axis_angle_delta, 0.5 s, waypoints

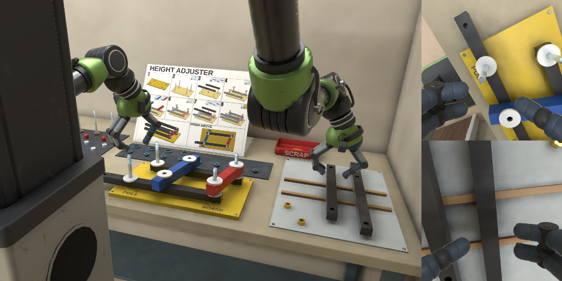R 587 -389 60, 0 9 -100, 1 100 9, 43, tips 0 -31 130, 12 30 130, -12 29 130. L 447 125 129, -4 3 -100, 85 -53 -4, 47, tips 0 33 131, 12 -32 132, -12 -32 132. Base. Camera -316 -300 496, 89 25 -38, 28 -96 2

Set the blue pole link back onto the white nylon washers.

right position: 0.0 0.0 0.0; rotation: 0.04 -0.81 -0.58 0.1; gripper: 4.3; thumb: 0.0 0.0 0.0; index: 0.0 -0.1 0.0; middle: 0.0 0.0 0.0
left position: 3.2 -6.9 -0.5; rotation: 0.03 0.02 -1.00 51.3; gripper: 4.4; thumb: 0.0 -0.1 -0.2; index: 0.0 0.2 -0.2; middle: 0.0 0.2 -0.2
base: 0.0 0.0 0.0
